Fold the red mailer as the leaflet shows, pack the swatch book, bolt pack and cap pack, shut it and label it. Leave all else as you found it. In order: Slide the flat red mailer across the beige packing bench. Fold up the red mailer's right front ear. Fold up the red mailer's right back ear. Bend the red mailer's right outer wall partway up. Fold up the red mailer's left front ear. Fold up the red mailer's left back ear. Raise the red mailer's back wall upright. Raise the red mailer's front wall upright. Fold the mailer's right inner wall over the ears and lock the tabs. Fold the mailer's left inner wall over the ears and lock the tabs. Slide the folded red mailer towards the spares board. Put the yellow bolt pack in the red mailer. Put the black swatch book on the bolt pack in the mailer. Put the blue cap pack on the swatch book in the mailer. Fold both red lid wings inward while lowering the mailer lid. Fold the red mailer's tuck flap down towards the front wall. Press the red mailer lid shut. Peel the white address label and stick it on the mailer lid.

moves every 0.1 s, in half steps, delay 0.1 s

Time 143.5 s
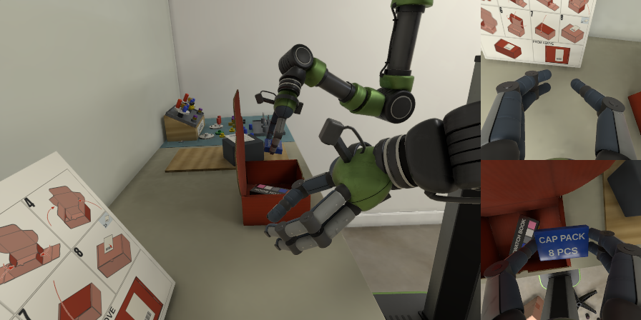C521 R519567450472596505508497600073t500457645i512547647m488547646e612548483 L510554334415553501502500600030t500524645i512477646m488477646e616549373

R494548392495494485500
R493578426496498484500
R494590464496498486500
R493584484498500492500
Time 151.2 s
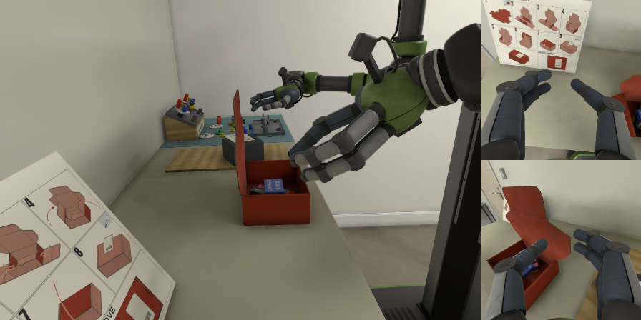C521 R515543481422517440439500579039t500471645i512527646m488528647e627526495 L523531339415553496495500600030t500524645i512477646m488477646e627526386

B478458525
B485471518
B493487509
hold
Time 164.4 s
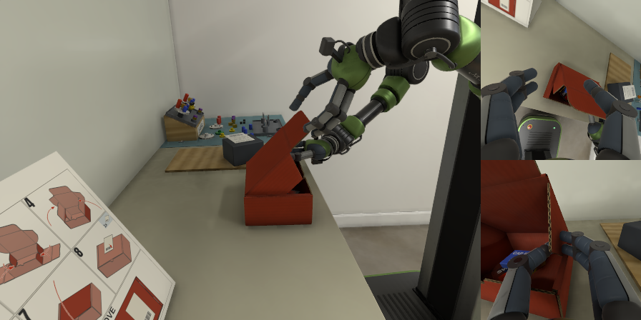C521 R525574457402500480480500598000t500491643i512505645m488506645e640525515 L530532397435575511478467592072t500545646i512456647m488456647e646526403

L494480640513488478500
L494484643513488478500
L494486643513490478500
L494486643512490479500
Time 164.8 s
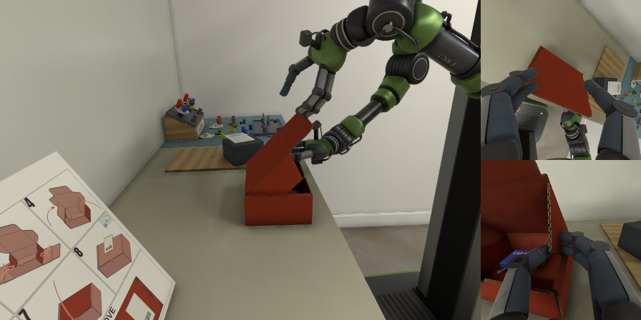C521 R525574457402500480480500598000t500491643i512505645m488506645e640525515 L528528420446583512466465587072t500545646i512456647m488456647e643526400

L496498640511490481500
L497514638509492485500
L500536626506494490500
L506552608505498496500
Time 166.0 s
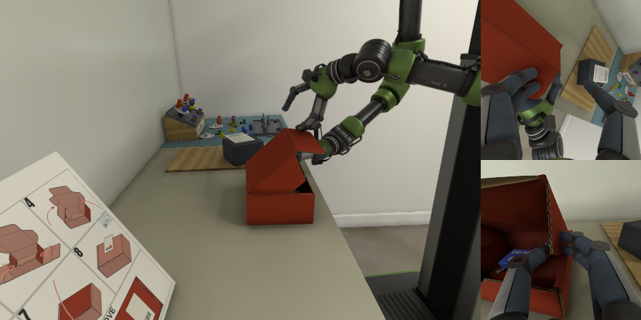C521 R525575457402500480480500598000t500491643i512505645m488506645e639525515 L534550455438576520465451580070t500545646i512456647m488459646e652525392

L476560497506500517500m500494501
L479544497506500513500m500498500
L490516497504500505500i500495501m500501500
L508490498500500496500
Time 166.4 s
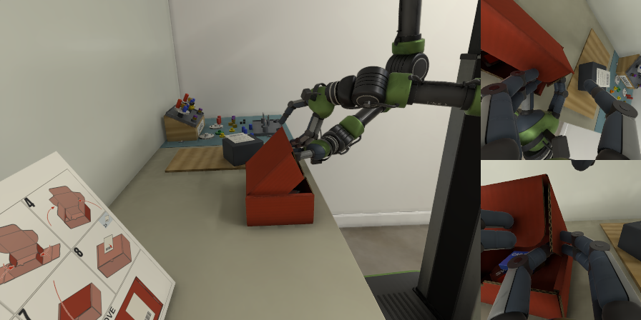C521 R524574457402500481481501598000t500491643i512505645m488506645e639525515 L531558455433571522469446578072t500545646i512458646m488455647e652525392

L519466500497500489500i500496501
L523452500496500486500
L517446499495500488500
L513450494497500489500
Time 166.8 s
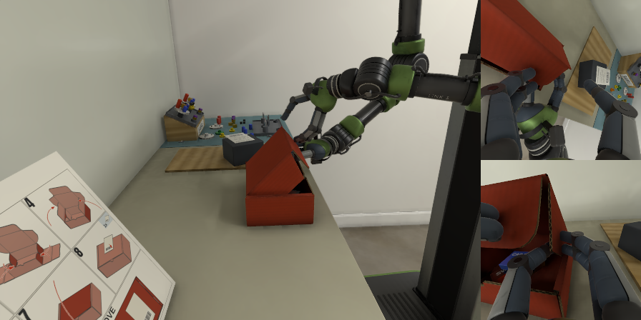C521 R524574457402500480480500598000t500491643i512505645m488506645e639525515 L534553455437575521466449579073t500545646i512454647m488456647e653524391

L507464472i500501500
L505482440i500502500
L503496416
L503500409
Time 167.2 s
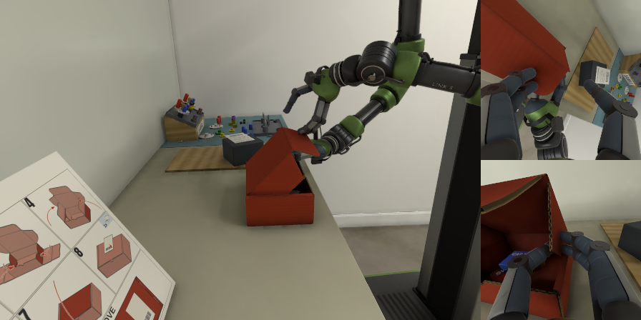C521 R524574457402500480480500598000t500491643i512505645m488506645e639525515 L535548449440578520464451580073t500545646i512454647m488456647e654524392

L503502432
hold
hold
hold
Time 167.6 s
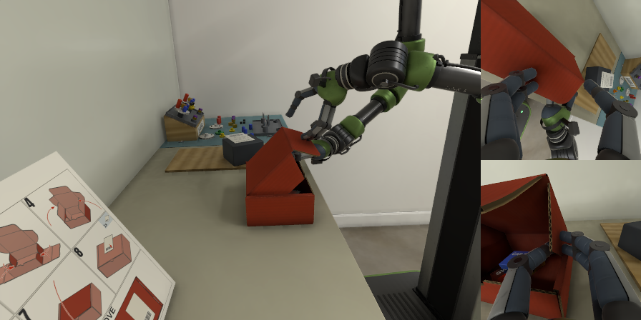C521 R525574457402500480480500598000t500491643i512505645m488506645e639525515 L535548439440577520464451580072t500545646i512455647m488457647e659523394

Lm500499499
hold
hold
Lm500499500
L501500498
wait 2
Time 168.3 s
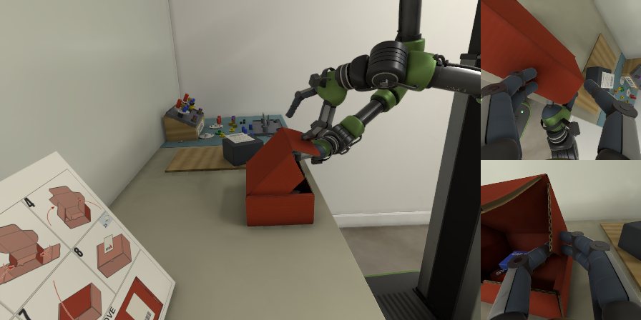C521 R525574457402500480480500598000t500491643i512505645m488506645e639525515 L535548438440577520464451580072t500545646i512455647m488456646e659523394

hold
Rt500519490i500482491m500486494 L503498499498500499500t500504500i500497500m500496501
Rt500508497i500493497m500495498 L501496498498498499500t500512500i500489500m500485501
Rt500499500i500501500m500501500 L501496498499498497500t500514500i500487500m500481500
R507500500t500498500i500502500m500502500 L502496497499498497500t500510500m500482499
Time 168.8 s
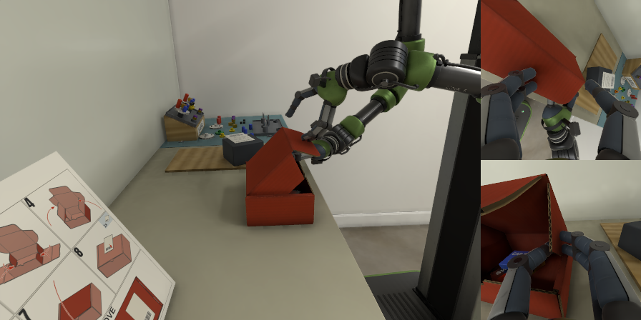C521 R525574457402500480480500598000t500491644i512505645m488506645e640525515 L535548438440578520464452580080t500549646i512452647m488453647e659523394

R528498500t500497500i500503500m500503500 L502494497499498497500i500495499m500487498
R552496503t500497500i500504500m500504500 L504494498499498497500
R571496505t500493500i500509500m500507500 L504494498499498497500m500497499
R574494509500498500500t500495501m500507501 L504494498m500500499
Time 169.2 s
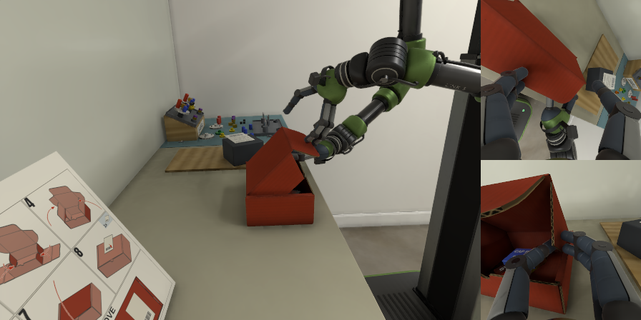C521 R529575457402500480480500598006t500487644i512510646m488510645e644524519 L535547437442579518461453579104t500559646i512442647m488434646e658524394

R554492523500494496500t500496501i500507501m500506501 Lm500503500
R526488539503488490500t500498501 Lm500506501
R505488550505482484500 Lm500506501
R494490553505480480500 Lm500505501
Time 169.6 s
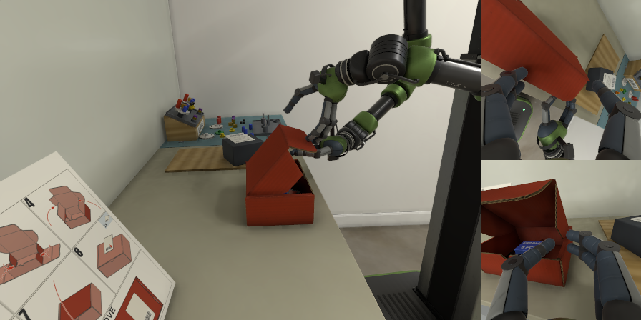C521 R538573460403502477477500597018t500482645i512517646m488516646e651522521 L536547437442579518461454579102t500559646i512442646m488436646e658524394

R472488539506480471500m500501500
R449484523503482464500 Lm500502500
R427478513503484460500
R420478509502484457500
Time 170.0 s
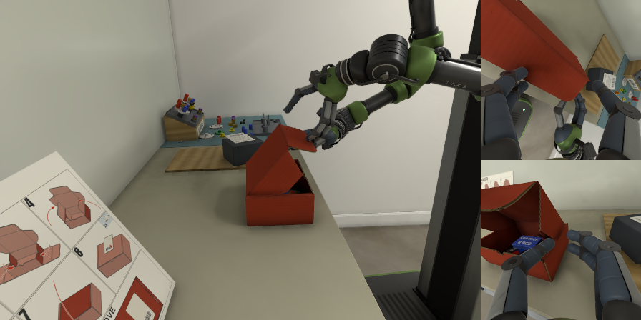C521 R533571467408519465465503594019t500481645i512518647m488518646e653522512 L536546437442579518461454579100t500559646i512442646m488442647e658524394

R416476508503484455500
R417476507503484455500
R419478503503486455500
R421482495503486455500
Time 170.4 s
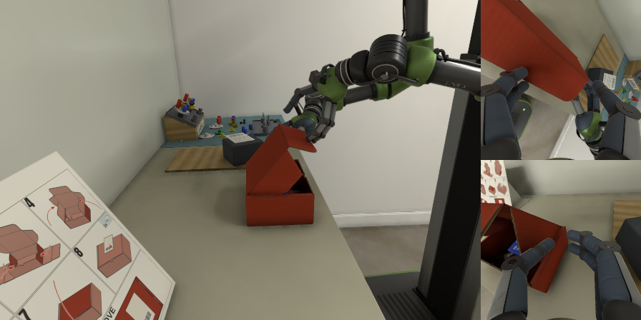C521 R521568468418539458459511591019t500481645i512518647m488518646e642525510 L536547437442579518461454579100t500559646i512442646m488442646e658524394

R423488477503490455500
R425494462505492456500 Li500500501
R426502449508494456500
R431504440509496457500 L503500499500500500500
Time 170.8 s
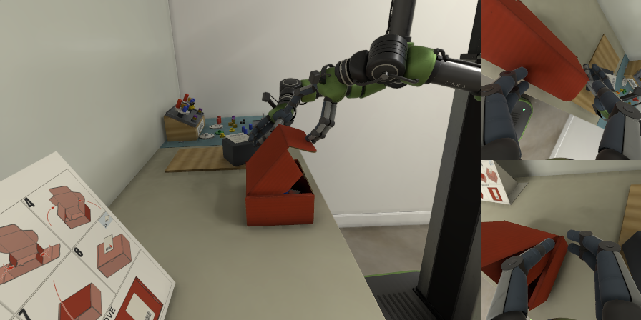C521 R506567464435561454457521588019t500481645i512518647m488518646e617526509 L536547437442580518461454579100t500559646i512442647m488442646e658524394

R439510427510496455500
R452514413511498458500
R473526400512500460500
R493536398512502468500 L502502501i500500499
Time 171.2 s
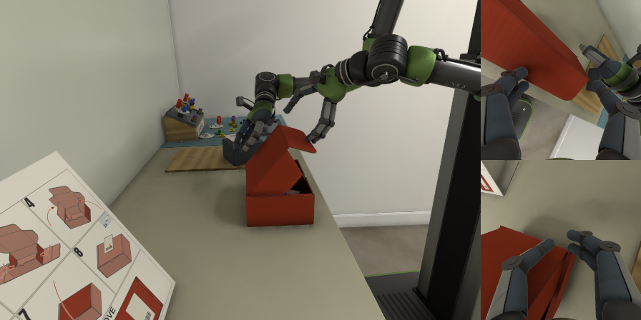C521 R497569454452576456461526588019t500481645i512518647m488518646e602523506 L536547437442580518461454580100t500559646i512442647m488442646e658524394

R511542423508502479500 L500514500500500500500
R522540455 L497530501
R519528483 L493542500
R514514496500500500500 L489544503
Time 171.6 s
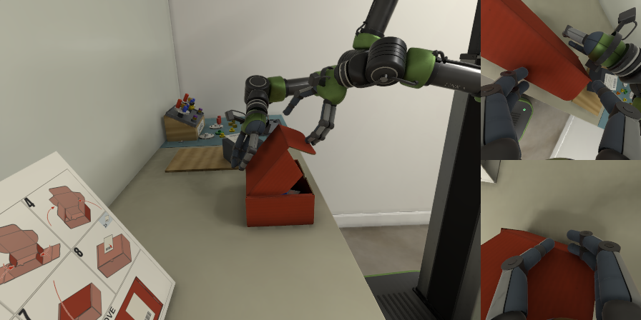C521 R497576440464585461465527590019t500481645i512518647m488518646e593520500 L535549437442580517461454580099t500559646i512443646m488442646e658524394

L483540501
L478536501t500498500i500502500m500503500
L478532498t500496501i500505501m500504501
Rm500500501 L480530498t500489501i500511501m500509501
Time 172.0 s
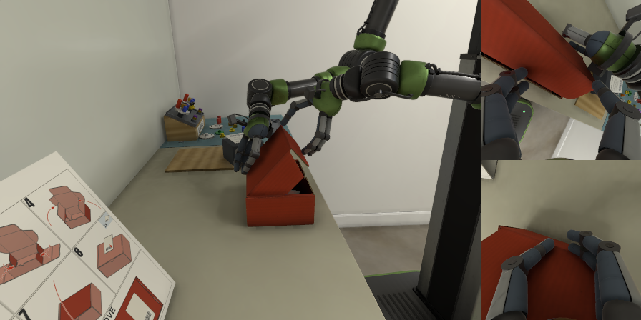C521 R498577440464585461465526590019t500481645i512518647m488518646e594520500 L533556437442580517461454580099t500559646i512442646m488443646e656524395

Rm500499501 L487530495t500477500i500519501m500517501
L491528495501500503500t500480500i500517501m500514500
L500526493501500505500t500480498i500518500m500514499
R502500501 L509528493500502507500t500481497i500521498m500515498
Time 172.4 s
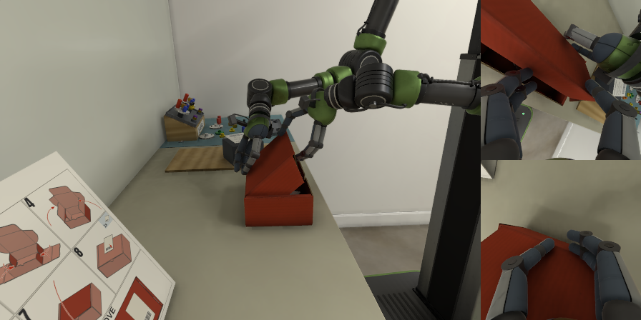C521 R498577439464585461465526590020t500481645i512518647m488519647e594520500 L530560436442580518460454579073t500544646i512451647m488457647e654524396

Rm500498499 L513528494t500482497i500521498m500513498
Rt500499500m500498499 L516528493t500488498
Rm500500499 L517530491t500497499i500508499m500499500
L518532492500500500500t500506501i500499500m500490501
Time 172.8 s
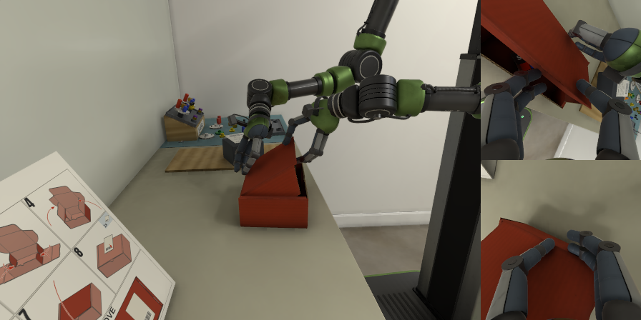C521 R498577440464585461466527590019t500482645i512518647m488517647e594520500 L531565435440578518462452579048t500532644i512463646m488471645e656524396

L519532495499500495500t500512501i500492500m500485501
Rt500499501 L517530499495500488500t500512501i500491500m500487501
L516524500492502479500t500510500i500492500
L517516499490502471500t500507500i500495500m500497500
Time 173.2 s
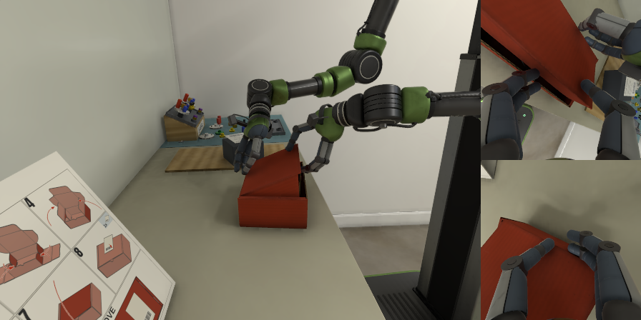C521 R498577440464585461466527590019t500482645i512518647m488518646e594520500 L535571434443580518460454579069t500544645i512457646m488458647e658524395

hold
L510504499495500485500i500500501
Lt500500501i500502500
Rt500499500 L504500500t500498501
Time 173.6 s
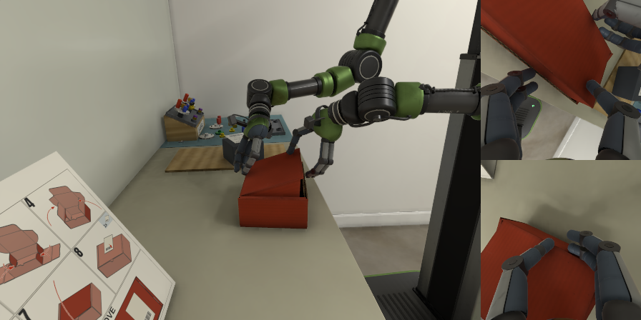C521 R498578440464585461466527590020t500481646i512518647m488518646e594520500 L536572434453587515455462581077t500549645i512454647m488456647e656524396

Lt500497501
hold
Rt500499500 Lt500496500
L505506499499500495500t500501500i500496500m500496500
L510516494495500488500t500501500
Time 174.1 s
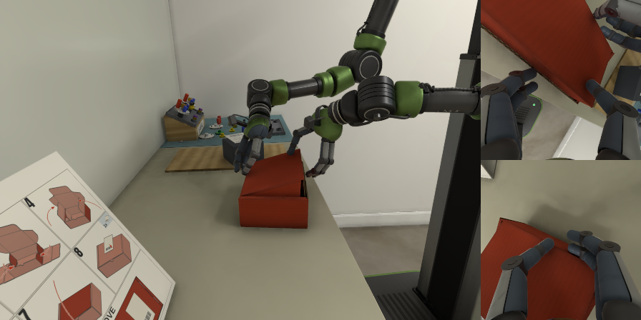C521 R498578440464585461466527590020t500481646i512518647m488518646e594520500 L537572434453587514455463581075t500548646i512456646m488456647e655524396

L515526490495500485500
L516534489495500488500m500498500
L514536488498500492500t500498500
Rt500501500 L510538487t500497500
